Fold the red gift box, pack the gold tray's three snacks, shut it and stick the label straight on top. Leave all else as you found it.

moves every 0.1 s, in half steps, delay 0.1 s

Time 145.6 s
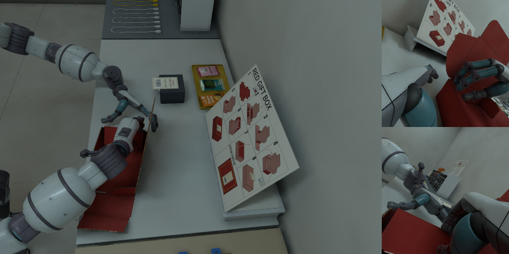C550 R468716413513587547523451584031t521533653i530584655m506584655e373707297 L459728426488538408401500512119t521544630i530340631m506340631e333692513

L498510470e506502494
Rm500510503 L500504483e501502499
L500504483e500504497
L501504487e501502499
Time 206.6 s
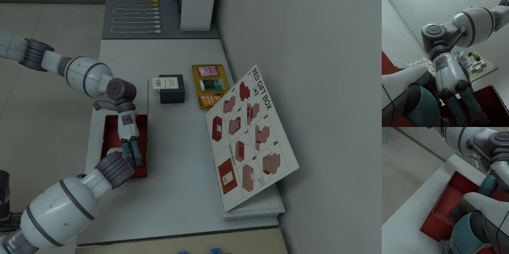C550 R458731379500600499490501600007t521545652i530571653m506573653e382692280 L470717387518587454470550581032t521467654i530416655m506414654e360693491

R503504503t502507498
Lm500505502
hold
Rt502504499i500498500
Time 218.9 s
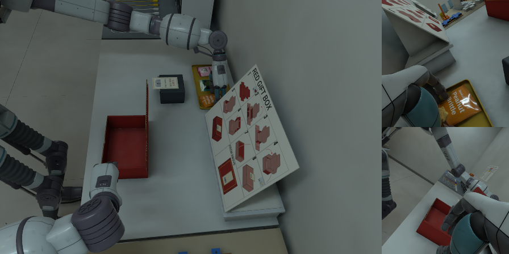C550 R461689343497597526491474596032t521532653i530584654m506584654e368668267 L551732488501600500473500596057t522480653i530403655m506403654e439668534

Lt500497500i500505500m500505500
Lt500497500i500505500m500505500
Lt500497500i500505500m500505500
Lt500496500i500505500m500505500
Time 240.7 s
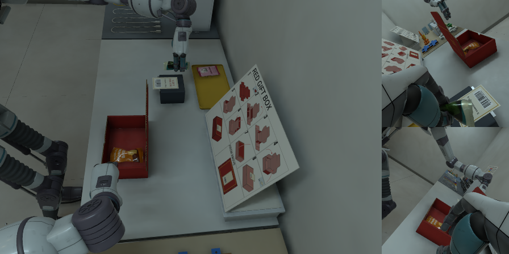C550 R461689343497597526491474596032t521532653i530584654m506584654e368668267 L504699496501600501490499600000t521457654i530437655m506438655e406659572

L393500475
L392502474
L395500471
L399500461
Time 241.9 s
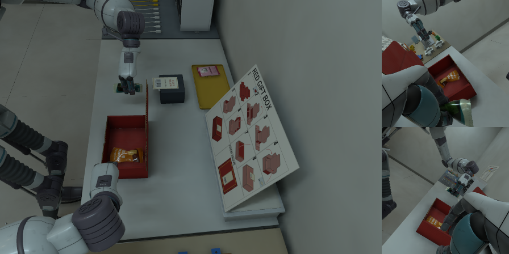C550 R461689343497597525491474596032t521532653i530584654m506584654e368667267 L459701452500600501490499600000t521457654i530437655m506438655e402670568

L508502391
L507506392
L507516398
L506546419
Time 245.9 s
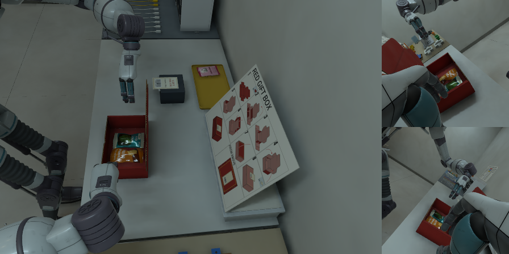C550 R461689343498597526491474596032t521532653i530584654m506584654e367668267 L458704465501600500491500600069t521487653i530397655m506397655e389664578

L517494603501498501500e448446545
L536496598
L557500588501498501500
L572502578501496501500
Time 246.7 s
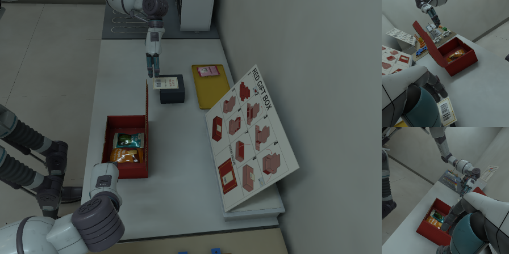C550 R461689343497597526491474596032t521532653i530584654m506584654e368668267 L481704500500600499486501599069t521487653i530397655m506397655e384656583

L593506554503494500500e551502479
L591506555503494500500
L593506556
L593504556503496497500
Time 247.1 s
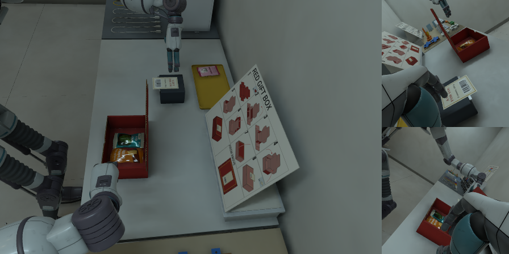C550 R461689343497597526491474596032t521532653i530584654m506584654e368668267 L503705514499600499483501598069t521487653i530397655m506397655e398658577

L593506554503494497500
L593506554503494497500
L594506555503494500500e570486459
L593510554503494500500e574482455
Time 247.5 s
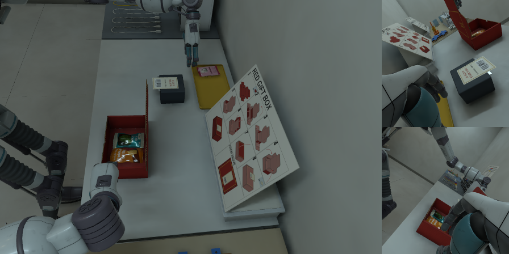C550 R461689343497597526491474596032t521532653i530584654m506584654e368668267 L523706527499600499479501598069t521487653i530397655m506397655e413658569

L590526548e574488446
L584548540504498499500e578492436
L578564531
L567570523
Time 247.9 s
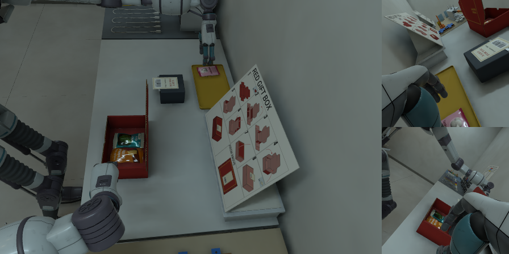C550 R461689343497597525491474596032t521532653i530584654m506584654e368668267 L539713536499600498477501597069t521487653i530397655m506397655e426656559

L538550509
hold
hold
hold
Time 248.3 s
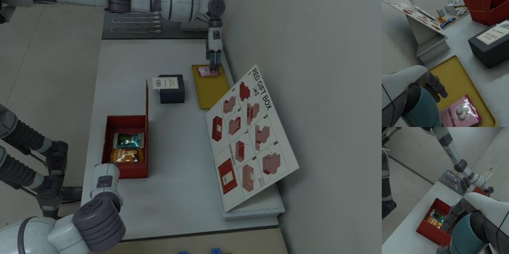C550 R461689343497597526491474596032t521532653i530584654m506584654e368668267 L546722538499600500477500597069t521487653i530397655m506397655e437655548

hold
hold
L504502499
L504502499
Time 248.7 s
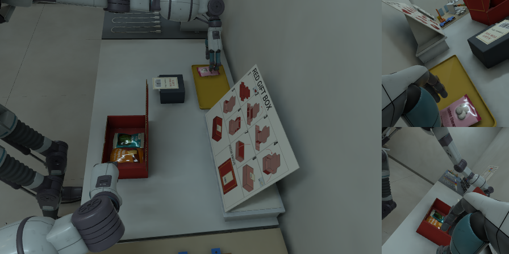C550 R461689343497597526491474596032t521532653i530584654m506584654e368668267 L546722538500600500477500597069t521487653i530397655m506397655e437655548

hold
hold
hold
L501520487
L501538476
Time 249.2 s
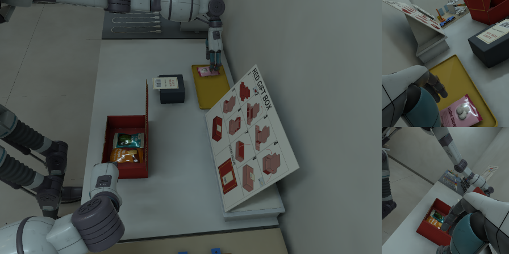C550 R461689343497597526491474596032t521532653i530584654m506584654e368668267 L547722537500600500477500597069t521487653i530397655m506397655e437655547

L501544482
L503536494
L500526500
L499516501
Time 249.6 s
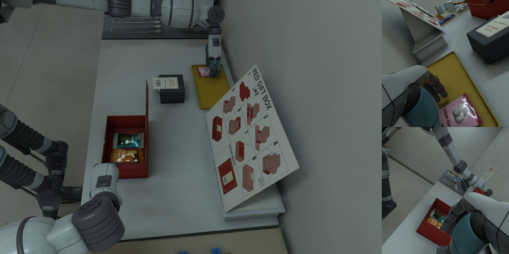C550 R461689343497597526491474596032t521532653i530584654m506584654e368668267 L547731534500600500477500597069t521487653i530397655m506397655e438658543

L500506500
hold
L500502500
L500502500
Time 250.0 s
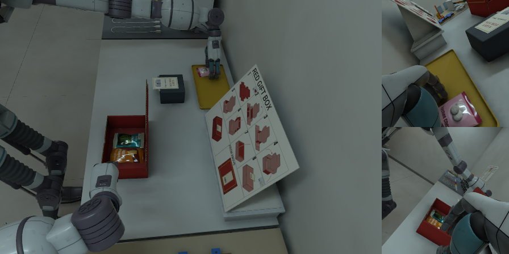C550 R461689343497597526491474596032t521532653i530584654m506584654e368668267 L547732534500600500477500597069t521487653i530397655m506397655e438659543

Lt501500501
Lt501497501
Lt501494500i500504500m500504500
Lt500495500i500505500m500505500
Lt500496500i500505500m500505500
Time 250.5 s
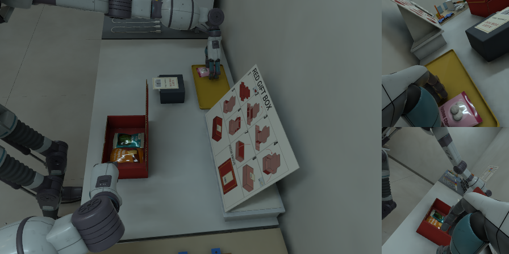C550 R461689343497597526491474596032t521532653i530584654m506584654e368668267 L547732534500600500477500597067t521485654i530398655m506398655e438659543

Lt500496500i500505500m500505500
Li500505500m500505500
Lt500496500i500505500m500505500
Lt500496500i500505500m500505500
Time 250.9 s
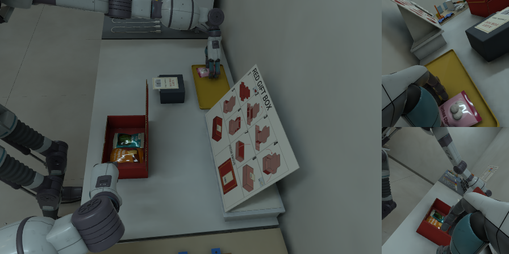C550 R461689343497597526491474596032t521532653i530584654m506584654e368668267 L547732534500600500477500597056t521481653i530404655m506405654e438659543

Lt500496500i500505500m500505500
Lt500495500i500505500m500505500
Lt500495500i500505500m500505500
Lt500495500i500505500m500505500
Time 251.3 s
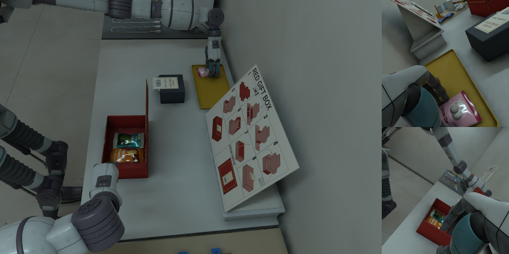C550 R461689343497597526491474596032t521532653i530584654m506584654e368668267 L547732534500600500477500597046t521477654i530411655m506411655e438659543

Lt500494500i500505500m500505500
Lt500494500i500506500m500505500
Lt501493500i500506500m500505500
Lt501493500i500506500m500506500
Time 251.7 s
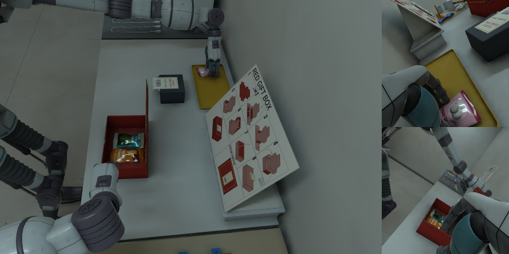C550 R461689343497597526491474596032t521532653i530584654m506584654e368668267 L547732534500600500477500597036t521473654i530416655m506417655e438659543

Lt500492500i500506500m500506500
Lt500492499i500507499m500506499
Lt500497499i500507499m500506499
Li500507500m500506500
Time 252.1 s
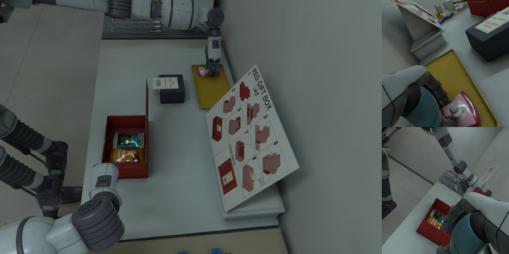C550 R461689343497597526491474596032t521532653i530584654m506584654e368668267 L547732534500600500477499597024t521468654i530423655m506423655e438659543

Li500505500m500505500
Li500506500m500505500
Li500507500m500506500
Li500507500m500506500
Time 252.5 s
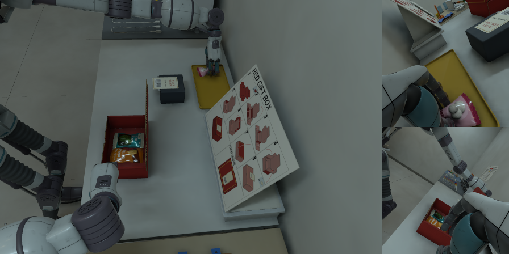C550 R461689343497597526491474596032t521532653i530584654m506584654e368668267 L547732534500600500477500597020t521469654i530428655m506428655e438659543

Li500508499m500506499
Li500509498m500507499
Lt501496500i500506499m500504500
Lt501492499i500504499m500501499
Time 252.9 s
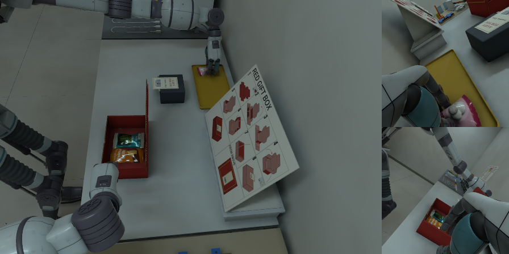C550 R461689343497597526491474596032t521532653i530584654m506584654e368668267 L547732534500600500477500597012t521469654i530437655m506436655e438659543

Lt501488498i499506498m500502498
Lt501486497i499508497m501504498
hold
Lt501490498
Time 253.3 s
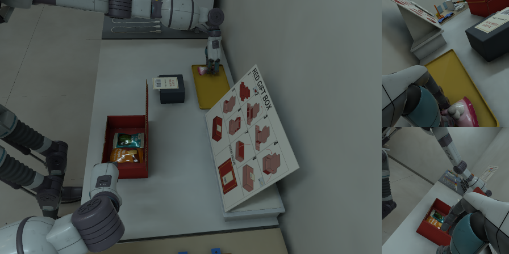C550 R461689343497597526491474596032t521532653i530584654m506584654e368668267 L547732534500600500477500597004t521463653i529439654m506437654e438659543

L500500500
L500494500i500506498
L500486500t501490498m500503499
L500464497
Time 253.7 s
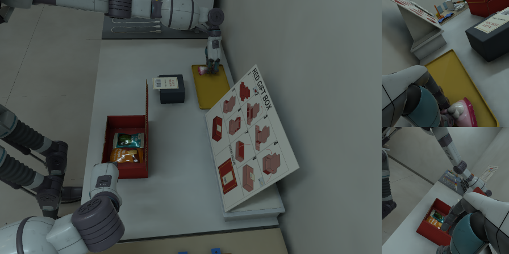C550 R461689343497597526491474596032t521532653i530584654m506584654e368668267 L547732534500600500477500597002t521461653i529439654m506439654e438659543

L496436493e481482534
L484422482499502499500t501490498m500503499
L470430465
L462440453499504501500
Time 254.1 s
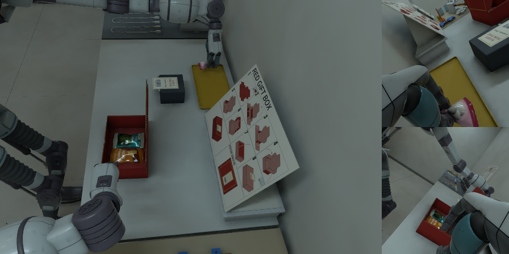C550 R461689343497597526491474596032t521532653i530584654m506584654e368668267 L545718531501600500477500597001t521461653i530440654m506440654e432656552

L464440448499506501500m500503499
L474454461t501489498
L487482482499502501500
Lt501489497
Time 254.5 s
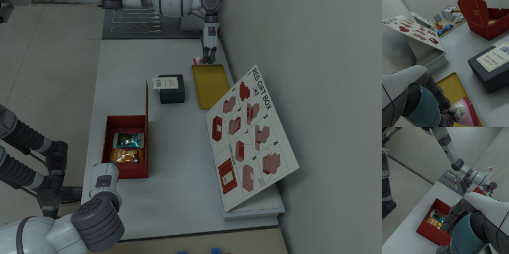C550 R461689343497597526491474596032t521532653i530584654m506584654e368668267 L538707522501600501480499598001t521461654i530440654m506440654e427656557

Lt501488497
hold
hold
hold
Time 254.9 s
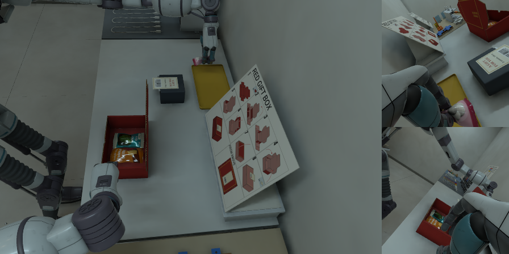C550 R461689343497597526491474596032t521532653i530584654m506584654e368668267 L538707522500600500480500598000t521461654i530440654m506440654e427656557

L497498500
hold
L499498501
hold
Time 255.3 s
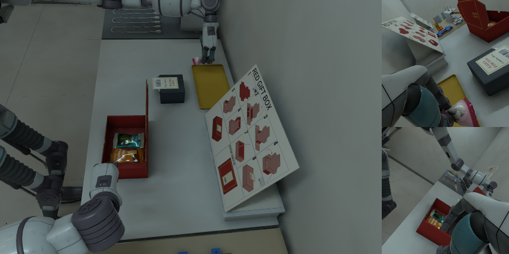C550 R461689343497597526491474596032t521532653i530584654m506584654e368668267 L538707522500600500480500598000t521461654i530440654m506440654e427656557

hold
hold
hold
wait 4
L462482485500508500500
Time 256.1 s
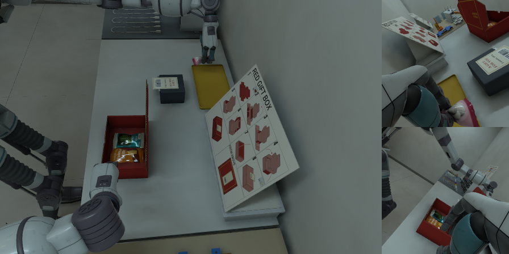C550 R461689343497597526491474596032t521532653i530584654m506584654e368668267 L538707522500600500480500598000t521461654i530440654m506440654e427656558

L423464467500514500500e448498548
L403462462500514500500e436498555
L400472459499510501500e436502549
L402488458
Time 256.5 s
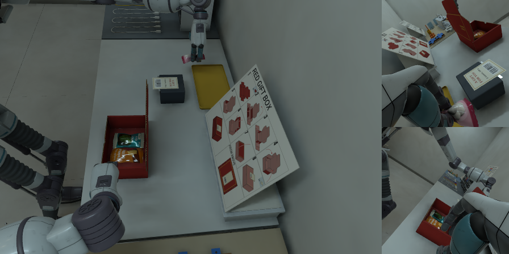C550 R461689343497597526491474596032t521532653i530584654m506584654e368668267 L522700515501600501489499599000t521461654i530440654m506440654e418656566

L404496455
L402500455497502503500
L400500454
L400500454e438494535
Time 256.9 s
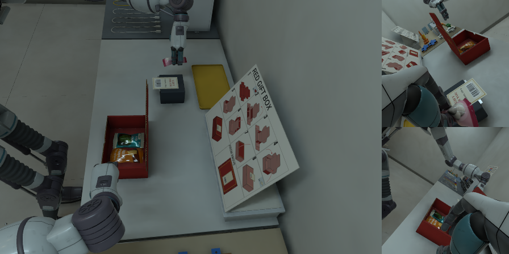C550 R461689343497597526491474596032t521532653i530584654m506584654e368668267 L501699505501600501490499600000t521461654i530440654m506440654e403658575

L402500455
L402500455
L402500452
L403500451
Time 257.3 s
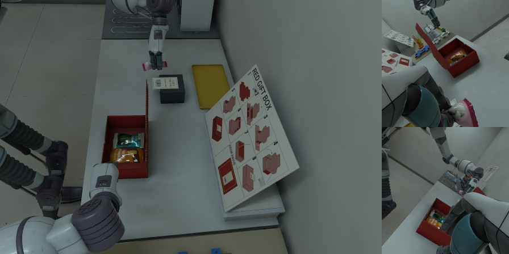C550 R461689343497597526491474596032t521532653i530584654m506584654e368668267 L477699494501600501490499600000t521461654i530440654m506440654e387656583

L409500445
L422502431e483500506
L441502415
L462504402
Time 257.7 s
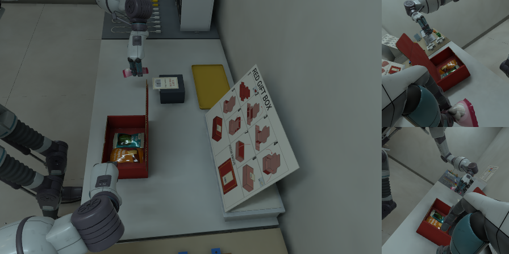C550 R461689343497597526491474596032t521532653i530584654m506584654e368668267 L460699479501600501490499600000t521461654i530440654m506440654e383657584

L481504396
L497504394
L505502394
L507504392
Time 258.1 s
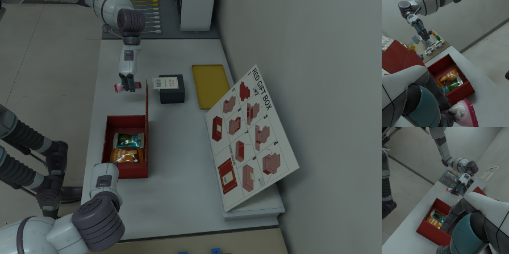C550 R461689343497597526491474596032t521532653i530584654m506584654e368668267 L458700455500600500490500600000t521461654i530440654m506440654e398668572

L507504392
L508504394e572534425
L508504394
L508504394
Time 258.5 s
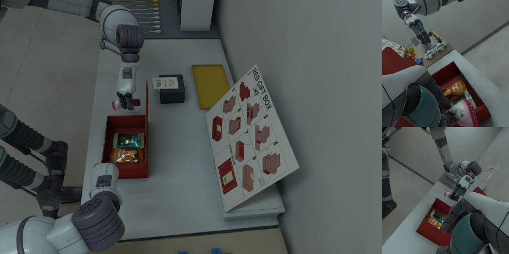C550 R461689343497597525491474596032t521532653i530584654m506584654e368667267 L460701435499600500490500600000t521461654i530440654m506440654e410674560

L505508397
L504532409
L504560426500500497500
L503586456
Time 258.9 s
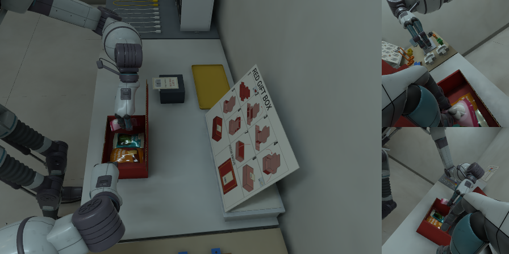C550 R461690343497597526491474596032t521532653i530584654m506584654e368667267 L462709412500600501490499600000t521461654i530440654m506440654e423684539

L501596482499500499500
L500582497
L499558501
L500532503
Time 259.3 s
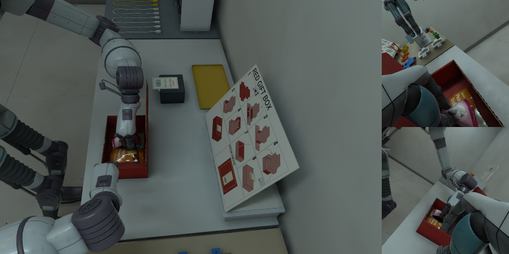C550 R461689343497597526491474596032t521532653i530584654m506584654e368668267 L462725409500600500490500600000t521461654i530440654m506440654e418690536

hold
hold
hold
hold
hold
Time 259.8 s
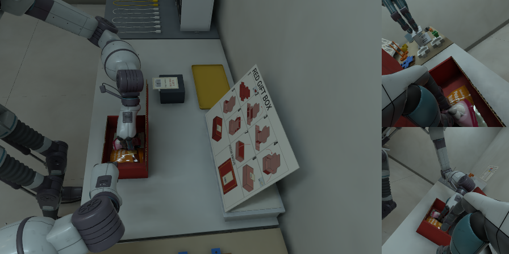C550 R461689343497597526491474596032t521532653i530584654m506584654e368668267 L462727409500600500490500600000t521461654i530440654m506440654e417691537

hold
L500502503
hold
L500500500
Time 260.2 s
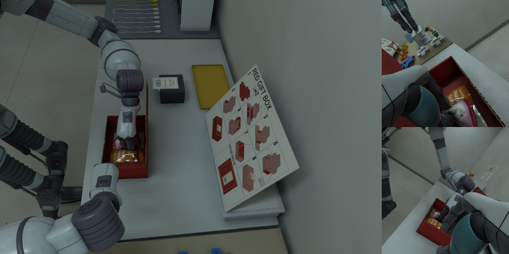C550 R461689343497597526491474596032t521532653i530584654m506584654e368668267 L462727409500600500490500600000t521461654i530440654m506440654e417691537

hold
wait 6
L500498500t501491498i500503499m500499500
L500494500t501501499i500489502m499486501
L500492500t500512500i500477502m500476502
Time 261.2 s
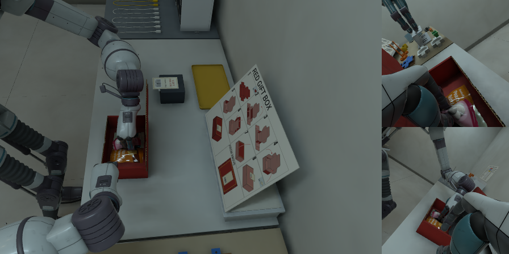C550 R461689343497597526491474596032t521532653i530584654m506584654e368668267 L462727409500600500490500600001t521461654i530439654m506440654e417691537

L500492500t500516500i500472501m500475500
L500494500t500516500i500475498m501484499
L500490500t500508500m500488499
L500476500t500502500i500495499
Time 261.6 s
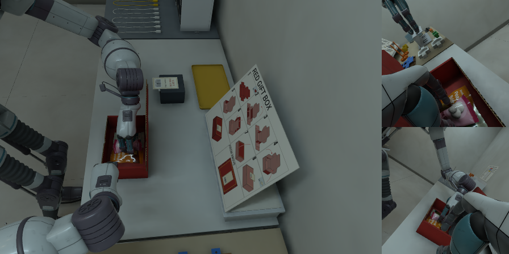C550 R461689343497597526491474596032t521532653i530584654m506584654e368668267 L462725409500600500490500600042t521475654i530412656m506413655e418690537

L500456500
L500430500m500499500
L500412506
L495410526
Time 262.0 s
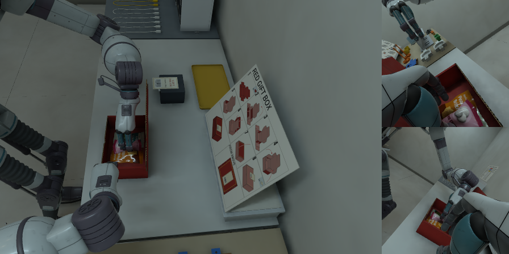C550 R461689343497597526491474596032t521532653i530584654m506584654e368668267 L462713409501600500490500600050t521477653i530407655m506407655e423686537

L491418550
L490428568
L491440581e481452568
L494452589
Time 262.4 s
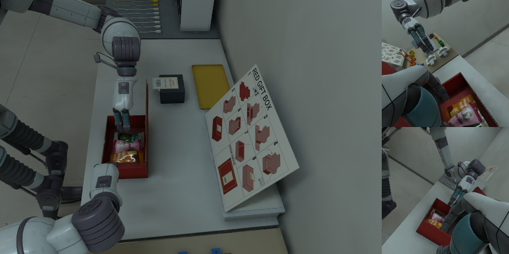C550 R461689343497597526491474596032t521532653i530584654m506584654e368668267 L460697419501600500490500600050t521477654i530407655m506407655e422679545

L495462595
L493468596
L495470598
L496470596
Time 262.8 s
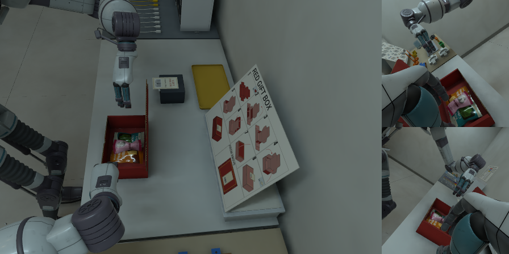C550 R461689343498597526491474596032t521532653i530584654m506584654e367668267 L458687441501600500490501600050t521477654i530407655m506407655e410667565

L496472591
L498484557
L500496520
hold
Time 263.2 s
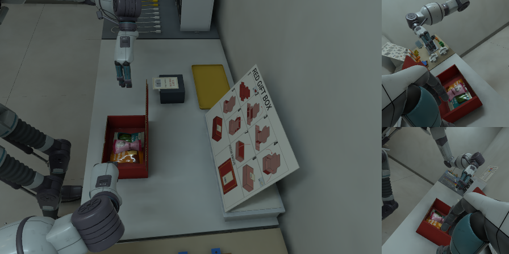C550 R461689343498597526491474596032t521532653i530584654m506584654e368668267 L457682456501600499490501600050t521477654i530407655m506407655e401662574

hold
hold
hold
B497499500
